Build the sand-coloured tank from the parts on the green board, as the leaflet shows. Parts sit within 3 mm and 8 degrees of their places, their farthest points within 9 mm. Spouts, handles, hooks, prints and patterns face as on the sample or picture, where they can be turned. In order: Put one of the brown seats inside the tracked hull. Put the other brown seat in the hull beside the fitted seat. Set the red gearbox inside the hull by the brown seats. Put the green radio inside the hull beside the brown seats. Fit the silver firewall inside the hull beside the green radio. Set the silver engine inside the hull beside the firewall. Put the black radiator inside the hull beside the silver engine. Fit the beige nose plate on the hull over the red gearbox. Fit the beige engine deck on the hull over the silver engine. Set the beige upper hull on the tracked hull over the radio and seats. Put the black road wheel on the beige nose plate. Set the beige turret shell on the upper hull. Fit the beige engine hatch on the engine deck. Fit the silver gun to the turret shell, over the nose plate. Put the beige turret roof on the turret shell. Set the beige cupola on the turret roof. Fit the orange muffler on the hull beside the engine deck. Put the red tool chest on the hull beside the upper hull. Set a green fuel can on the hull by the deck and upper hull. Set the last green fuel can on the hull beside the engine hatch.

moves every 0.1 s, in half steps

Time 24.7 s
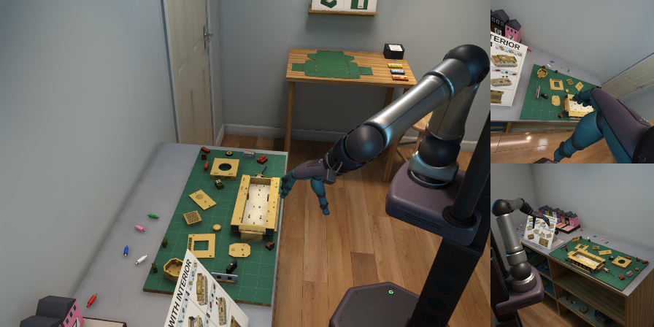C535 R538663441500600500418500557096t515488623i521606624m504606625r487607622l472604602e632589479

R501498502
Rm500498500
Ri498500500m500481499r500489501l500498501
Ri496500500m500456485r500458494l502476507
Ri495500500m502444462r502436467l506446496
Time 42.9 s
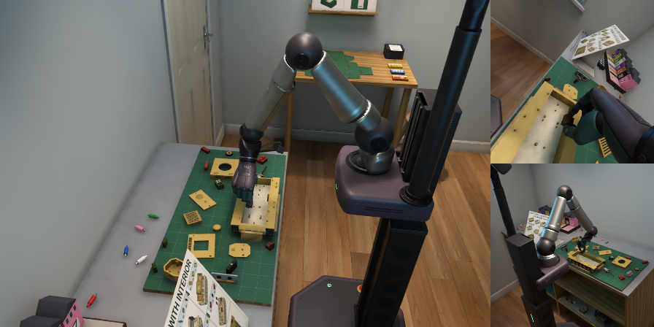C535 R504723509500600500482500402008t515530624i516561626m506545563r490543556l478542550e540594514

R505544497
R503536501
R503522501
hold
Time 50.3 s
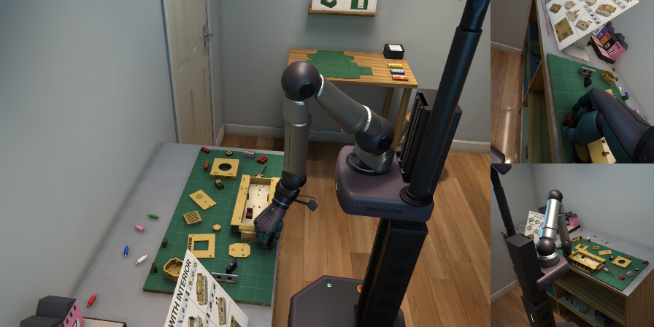C535 R521741479500600500428501431013t515526625i515564625m507544575r490540566l479539560e536603489

Ri500496500
Rt500507499i500496500
Rt500507499i500496500
Rt501509498i501495499m500500499
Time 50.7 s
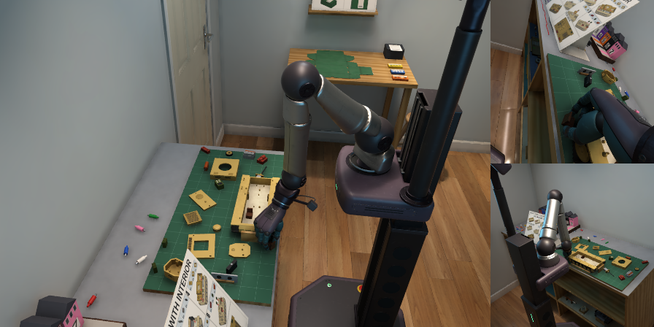C535 R521741479500600500428500431010t515528625i515562626m507544575r490540566l479539560e536603489

Rt502515496i502489496m500500497r500500497l501501498
Rt502520494i503484494
Rm500500497r500500497l501500497
Rt502520494m500500497r500500497l500500497
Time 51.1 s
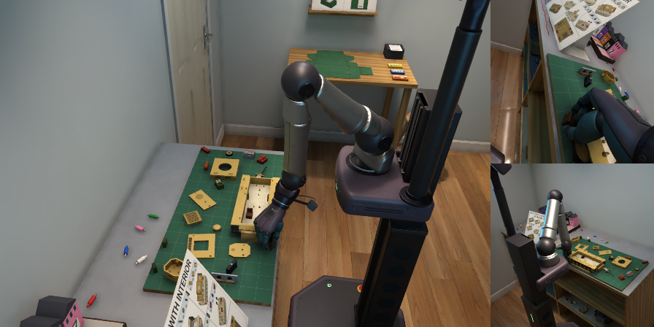C535 R521741479500600500428500431008t515529625i516561625m507544571r490540563l479539557e536603489

Ri502484494m500500497r500500497
Rm500500497r500500497l500500498
Rm500500497r500500497l500501498
hold
R501490502m500500497r500501497l500501498
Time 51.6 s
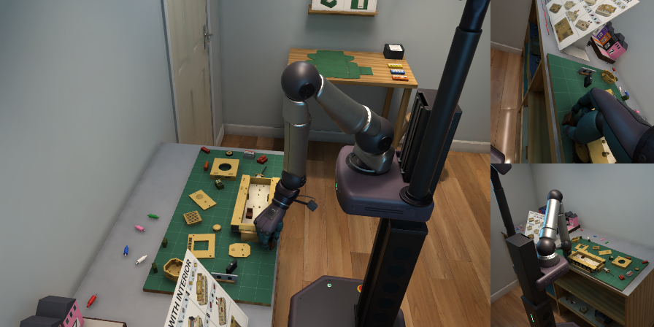C535 R521741479500600500428500431008t515529625i516561625m507544567r491540559l479540554e536603489

R501474502
R500454500500498500500m500500497l500501498
R501440497501494502500m500500497r499501499
R496444487500486500500
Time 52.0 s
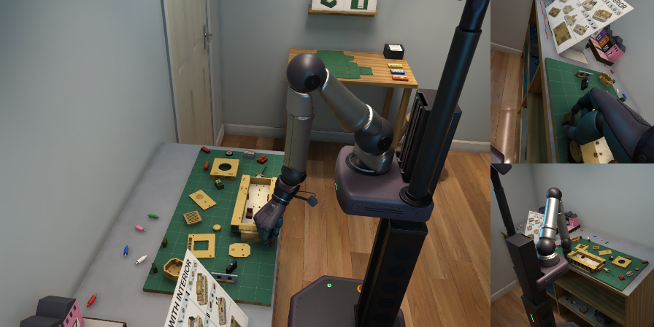C535 R521736479500600500429500430008t515529625i515561625m507544564r490541557l478541552e541597491

R490460474500474500500
R483478459500462500500m500501499r500502499
R479490450500454500500e498498514
R477496447500452500500
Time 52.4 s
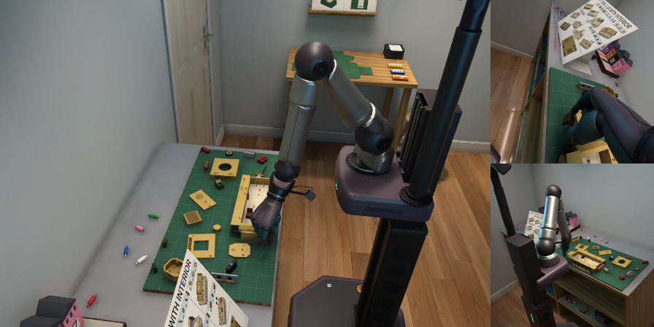C535 R519731474500600501440500420008t515529625i515561625m507545562r490542556l478541551e544592496

R477498447500452500500
R477498447500452500500
R475498448500452500500
R477502451500456500500
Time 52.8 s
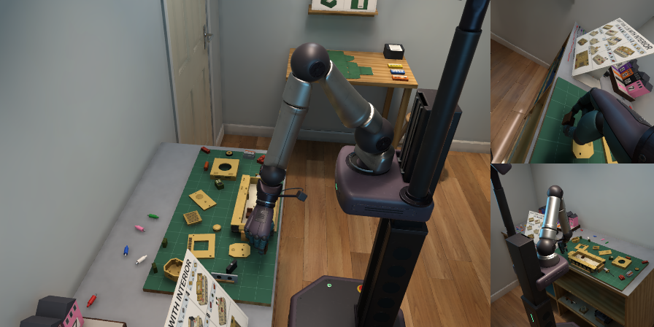C535 R514731464500600501468501405008t515529625i515561625m507545562r490543556l478541551e542594497

R481506456500462500500
R486514467500472500500
R493520481498482501500
R499526494
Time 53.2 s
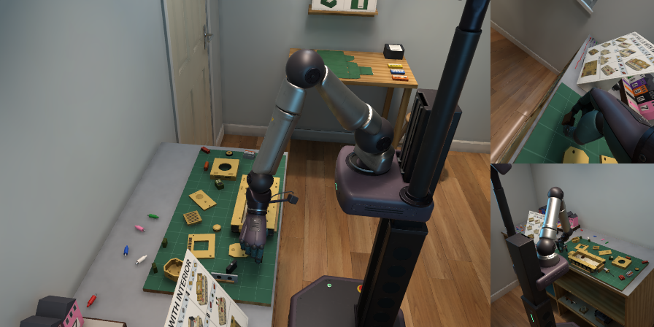C535 R511733457500600501485501401008t515529625i515561625m507545562r490543556l478541551e539598494

R502528499
R501528502
R501528502
R501528502
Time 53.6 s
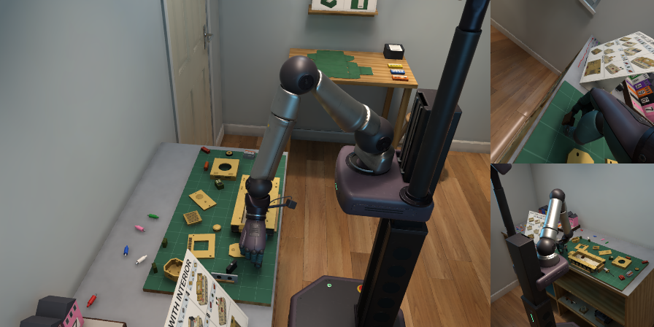C535 R511738457500600500487500401008t515529625i515561625m507545562r490543556l478541551e535602494

R503526501
R503520501
R504512503
hold
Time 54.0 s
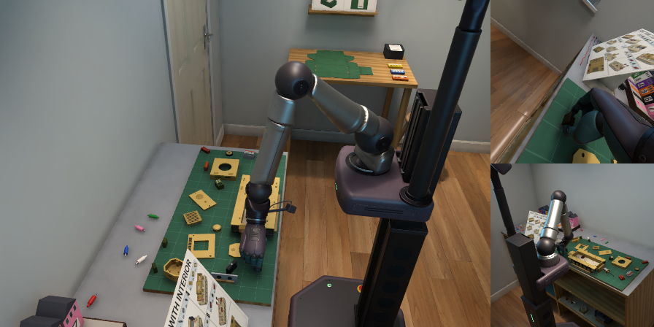C535 R511741457500600500487500401008t515530625i515561625m507545562r490543556l478541551e532605494

hold
hold
Rt501509498i501492498
Rt500499500i500499500
Rt500498500i500502500
